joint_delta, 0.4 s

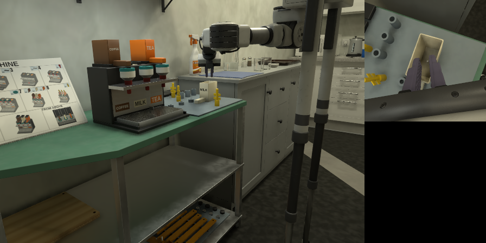R joints -80 89 90 134 89 54 1, 649 -36 951, 33 -49 -80, -83 -56 1, 15. Torso joints 651. Base. Camera -147 1172 1103, 61 -74 -27, -78 -63 -3

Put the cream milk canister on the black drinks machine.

R517457485445372546750500 B500500500
